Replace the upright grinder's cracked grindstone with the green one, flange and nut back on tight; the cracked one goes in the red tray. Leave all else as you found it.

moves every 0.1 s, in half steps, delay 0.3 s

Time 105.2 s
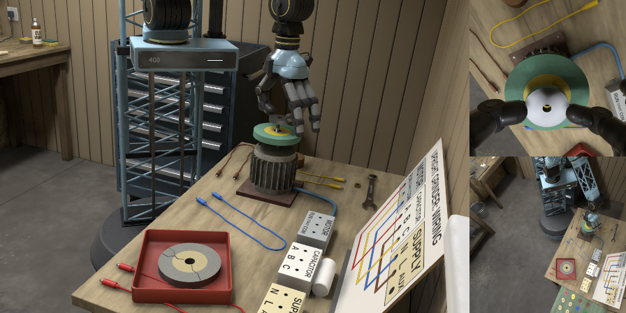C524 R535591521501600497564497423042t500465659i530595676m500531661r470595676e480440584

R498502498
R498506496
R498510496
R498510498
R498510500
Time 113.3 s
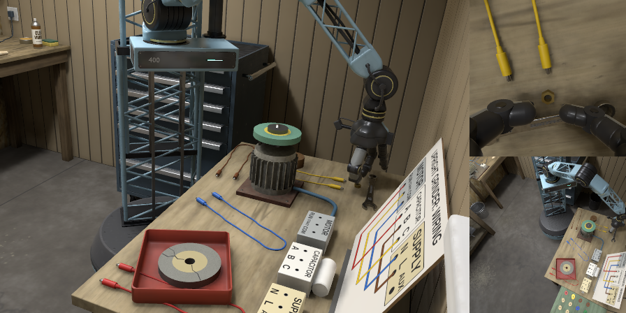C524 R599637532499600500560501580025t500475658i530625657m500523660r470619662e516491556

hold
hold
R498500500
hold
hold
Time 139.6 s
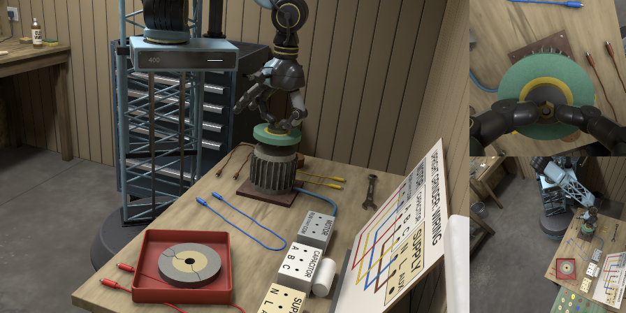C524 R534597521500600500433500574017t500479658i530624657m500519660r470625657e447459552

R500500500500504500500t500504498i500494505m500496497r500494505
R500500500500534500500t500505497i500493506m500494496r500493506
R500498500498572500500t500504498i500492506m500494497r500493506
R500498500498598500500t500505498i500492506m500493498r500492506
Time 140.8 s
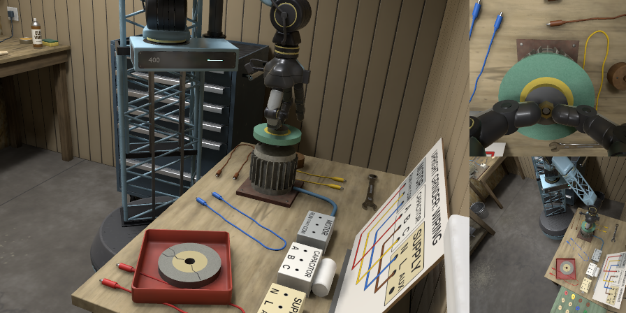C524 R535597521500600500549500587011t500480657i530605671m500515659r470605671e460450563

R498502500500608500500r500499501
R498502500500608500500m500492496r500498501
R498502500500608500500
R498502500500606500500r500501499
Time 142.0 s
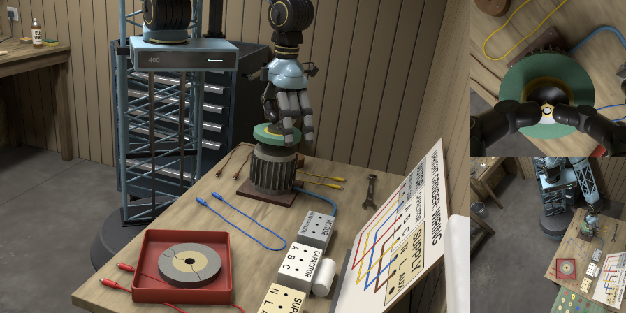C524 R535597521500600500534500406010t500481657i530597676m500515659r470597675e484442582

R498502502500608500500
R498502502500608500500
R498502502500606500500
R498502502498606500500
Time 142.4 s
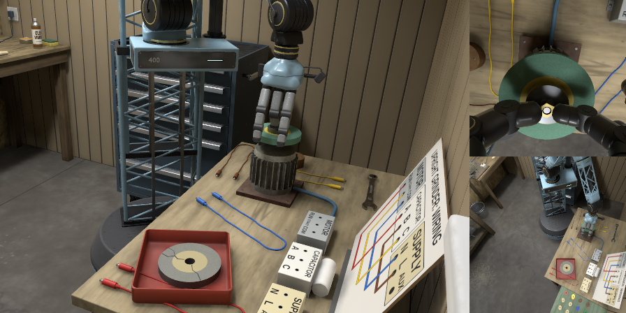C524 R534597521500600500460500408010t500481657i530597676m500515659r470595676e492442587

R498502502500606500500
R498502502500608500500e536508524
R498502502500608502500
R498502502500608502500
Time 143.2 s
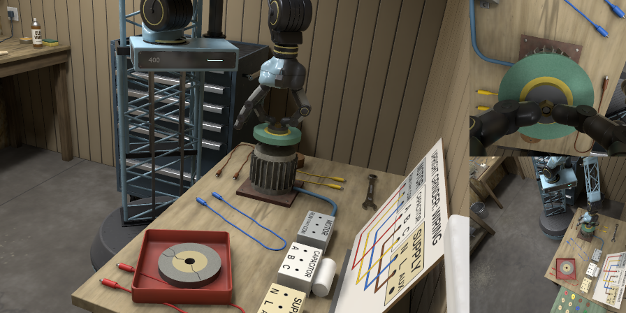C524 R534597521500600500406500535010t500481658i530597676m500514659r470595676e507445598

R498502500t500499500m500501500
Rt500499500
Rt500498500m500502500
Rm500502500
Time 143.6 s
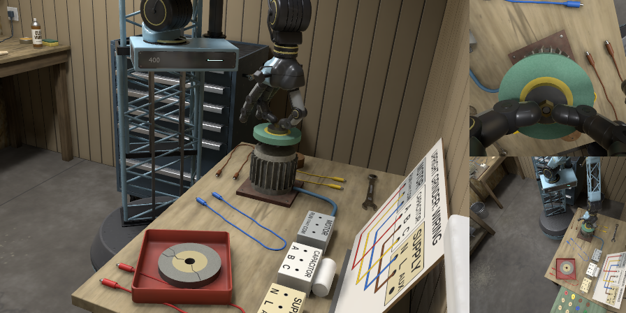C524 R534596521500600500434500575010t500480658i530597676m500515659r470595676e513447603

Rt500494500i500502499m500506500r500502499
Rt500493501i500514492m500506501r500515492
Rt500495501i500520487m500505501r500517491
R500500500500496500500t500499500i500520487r500516490
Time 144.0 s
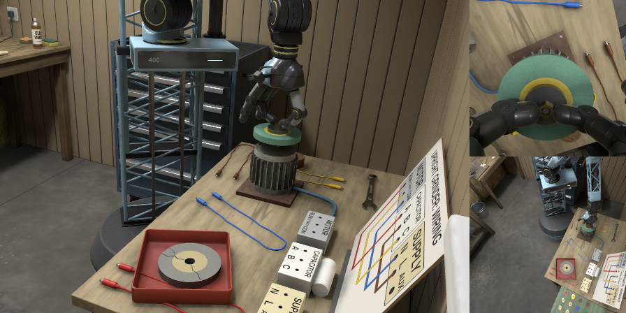C524 R534597521500600500434500575014t500479657i530597676m500516659r470595676e514447603

R500500500500476500500i500514489m500502500r500515489
R500500500500454500500i500509493r500513490
R498500500500442500500i500504496
R498500500500438500500i500505496r500505496
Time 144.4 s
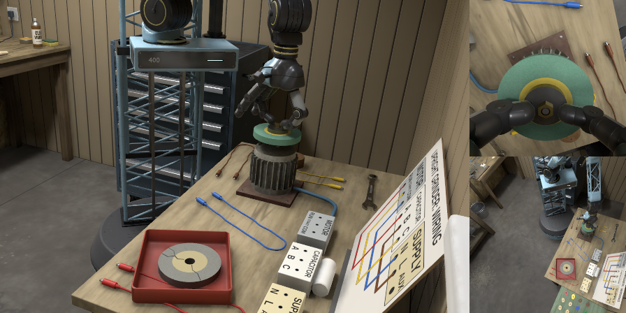C524 R534597521500600500432500573025t500474658i530618663m500522660r470612666e514447603

R500500498500422500500i500504496
R500498498500404500500i500504496
R500498498500394500500i500502498
R500500500500392500500
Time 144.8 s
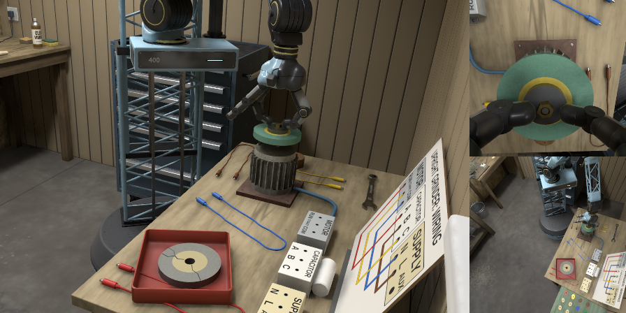C524 R534597521500600500408500539025t500474658i530622659m500523660r470624658e510446600

R500500500502392500500
R500500500502392500500
R500498498502394500500
R500500500500394500500
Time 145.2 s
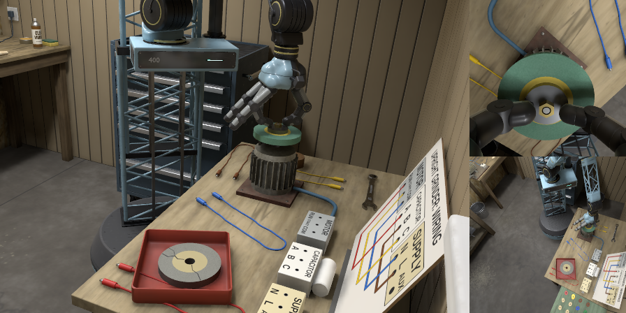C524 R534597521500600499406499467025t500474658i530625657m500523660r470624657e502444595

R500500500500394500500
R500500500502392500500
R500500500502392500500
R500502500502392500500
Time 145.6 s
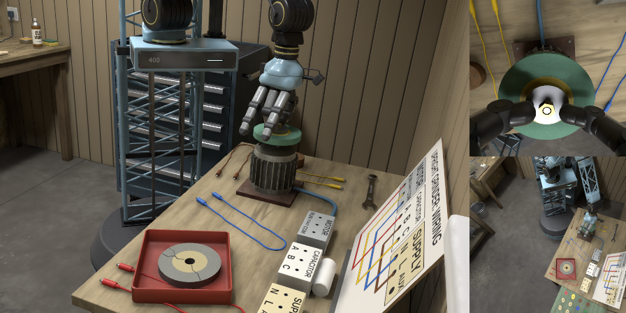C524 R534597521499600499455499411025t500474658i530625657m500523660r470624657e495443589

R500500500502394500500
R500500500502394500500
R500500500500394500500
R500500502500392500500
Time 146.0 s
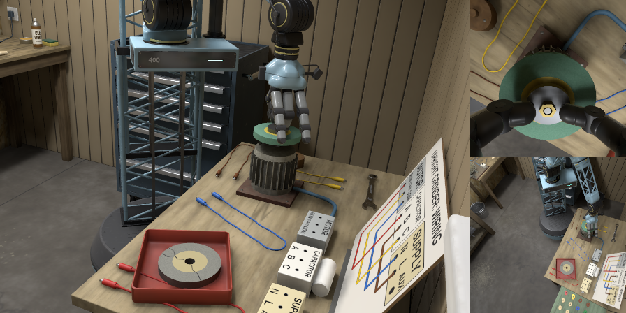C524 R534597521500600500529500404025t500474658i530625657m500523660r470624657e487442584

R500500502502392500500
R500500500502394500500e454510464
R500500500502394500500
R500500500500394500500
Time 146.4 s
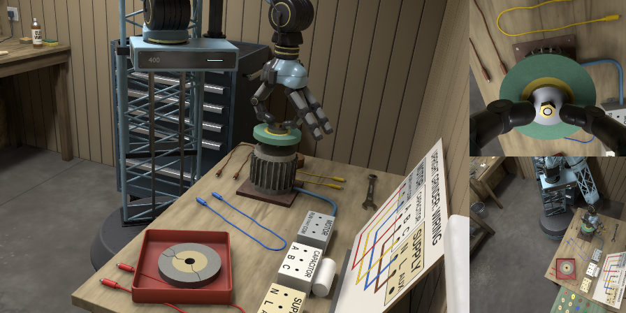C524 R535597521500600499587500451025t500474658i530625657m500523660r470624657e480443578

R500502502500392500500
R500502500500392500500
R498500500502394500500
R498500500502398500500
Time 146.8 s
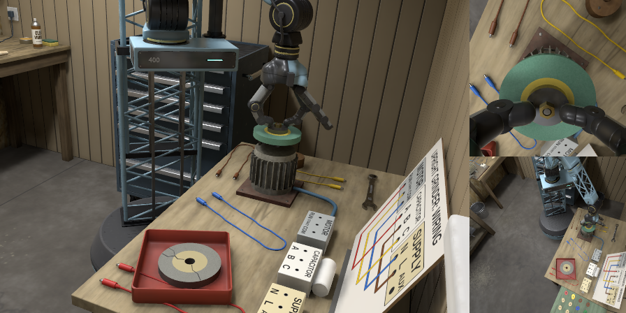C524 R535597521500600499597500524025t500474658i530625657m500523660r470624657e471445572

R500500502500398500500
R500500502500398500500
R500500502500398500500
R498500498500398500500
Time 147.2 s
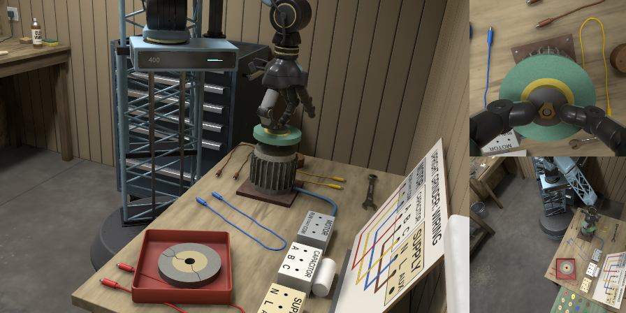C524 R534597521500600500555500584025t500474658i530625657m500523660r470624657e463448565

R498502500500398500500
R498502500500398500500
R500502500502400500500t500501500m500499500
R500500500500430500500t500505500m500496500
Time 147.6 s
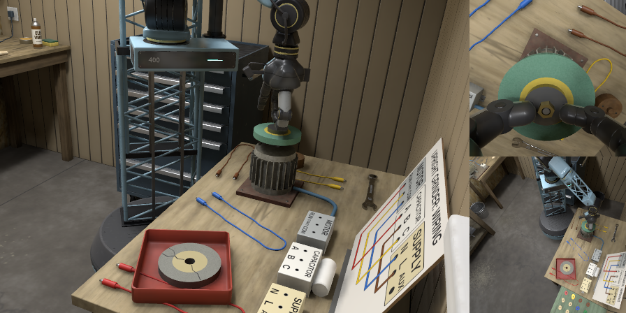C524 R534597521500600499485501599025t500474658i530625657m500523660r470624657e455453559

R500500500500470500500m500495500
Rm500495500
Rt500503500m500495500
Rt500498500m500498500
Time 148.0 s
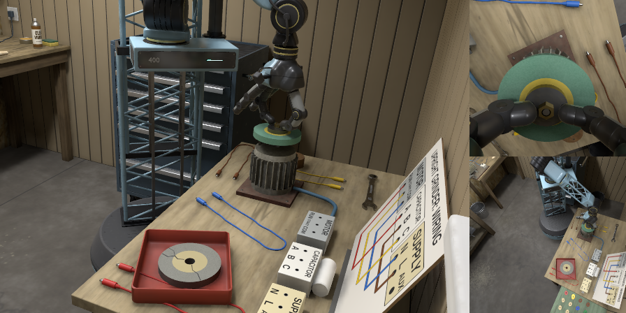C524 R534597521500600499433501574021t500477658i530625657m500521660r470624657e447458553

R500500500500502500500t500500499i500498502m500498499r500499501
Rt500502498i500493506m500496497r500495504
R500500500500504500500t500506498m500492496r500493506
R500498500500534500500i500492506r500493506
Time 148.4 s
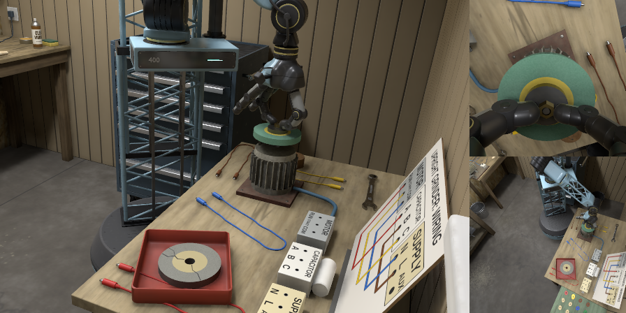C524 R534597521500600500433501575015t500478658i530625657m500517660r470624657e447458553

R500498500500570500500i500492506m500493497r500492506e524480520
R500500500500596500500i500492506m500493497r500492506
R500500500500604500500t500505498i500492505m500492497r500492506
R500500500500604500500i500492505r500492505
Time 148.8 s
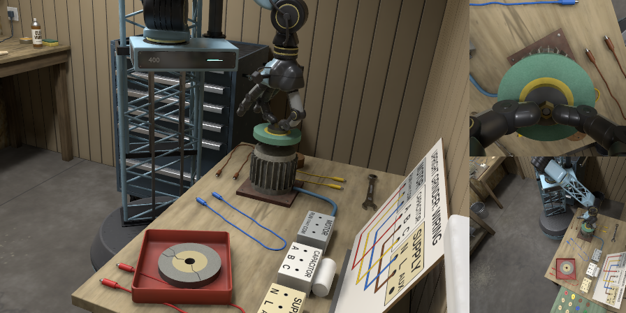C524 R534597521500600500446500584011t500480657i530617663m500515659r470618663e448458554

R500500500500604500500i500492505r500492505
R498500500500606500500i500492505r500495503
R500500500500606500500i500492505r500494503
R498500500500604500500
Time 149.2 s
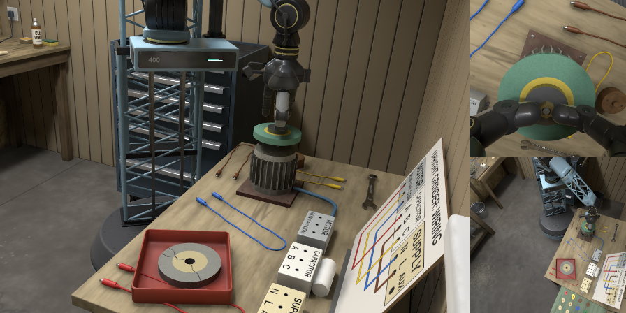C524 R535597521500600500515500599011t500480657i530607670m500515659r470608670e456452560

R498500500500604500500
R498500500500604500500i500499500r500496502
R498500500500604500500
R498500500500604500500r500496502
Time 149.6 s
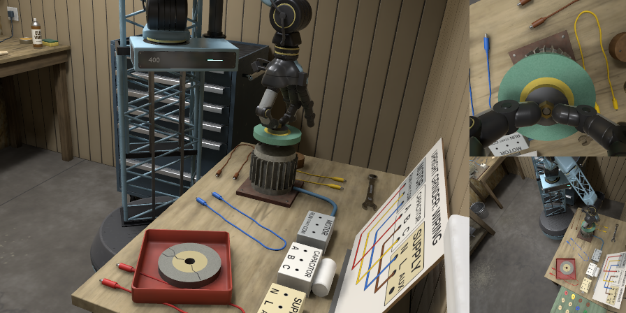C524 R535597521500600500578500563011t500481657i530599675m500515660r470601674e465448567

R498500500500606500500i500498501
R498500500500606500500
R498500500500604500500
R498500502500604500500
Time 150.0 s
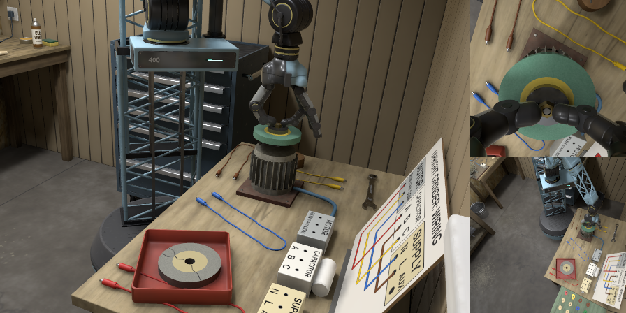C524 R535597521500600500600500494010t500481657i530598675m500515660r470597676e473445573

R498500502500604500500
R498500502498606500500
R498502502500606500500
R498502502500604500500
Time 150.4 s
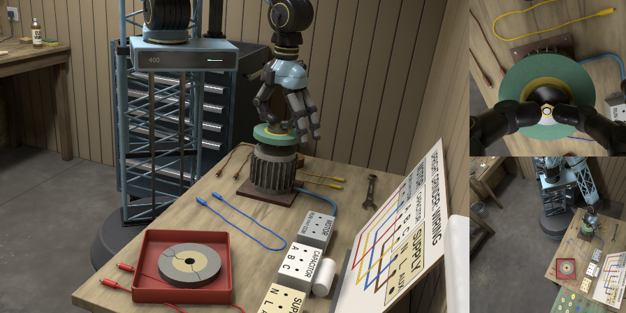C524 R535597521500600500569500428010t500481657i530596676m500515660r470596676e480443578

R498502502500604500500
R498502502500604500500
R498502502500604500500e532502522
R498502502500604500500
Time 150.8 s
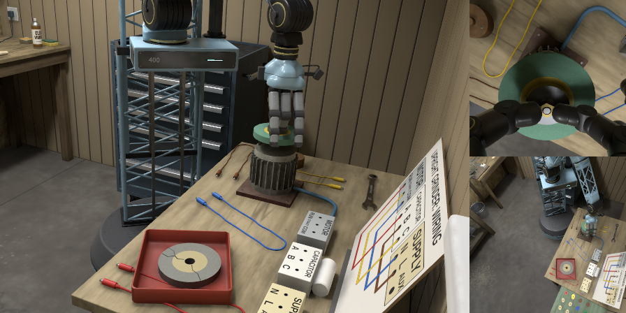C524 R534597521501600500503500400010t500481657i530596676m500515660r470596676e487442584

R498500502500606502500
R498500502500606502500
R498502502498604500500
R498502502498604500500t500505498i500499500m500490495r500498500
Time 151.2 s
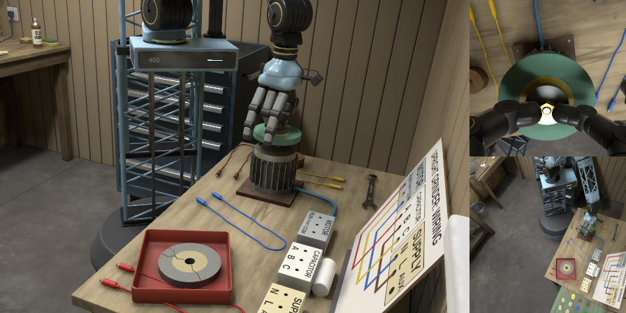C524 R534597521501600500434501425010t500481657i530596676m500515660r470596676e494443589

R498500502500604500500
R500502500500604500500
R500502500500604500500
R500502500500604502500
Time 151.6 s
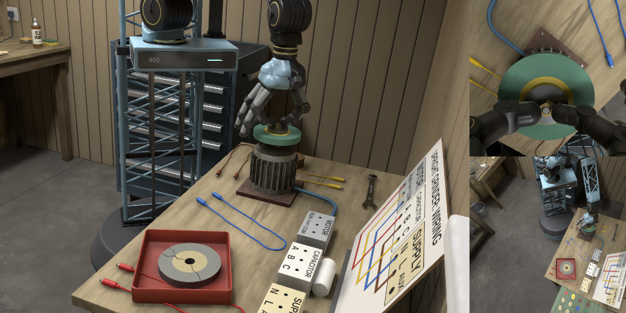C524 R534597521501600500401501489010t500481657i530595676m500514660r470595676e502444595

R500502500500606502500
R500502500498606500500
R498502500498582500500
R498502500500542500500
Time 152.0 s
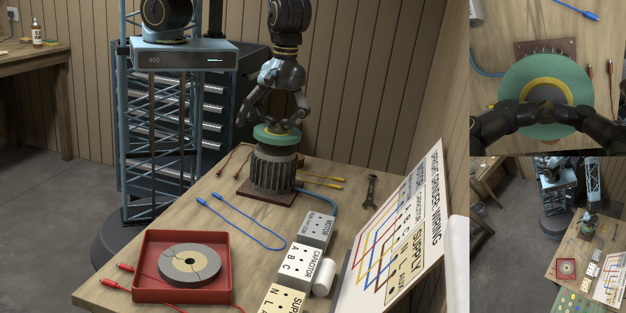C524 R534597521500600500419500559010t500481657i530595676m500514660r470594676e510446600

hold
hold
Rt500504498m500494497
R498502498500500500500t500501499m500498499
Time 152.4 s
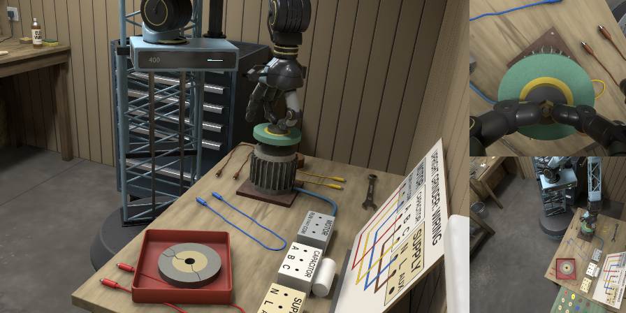C524 R534597521500600499455501589010t500481658i530595676m500514660r470594676e517449605

Rt500499500m500501500
hold
Rt500498500m500501500
Rm500501500
Rt500496500i500502499m500504500r500502499
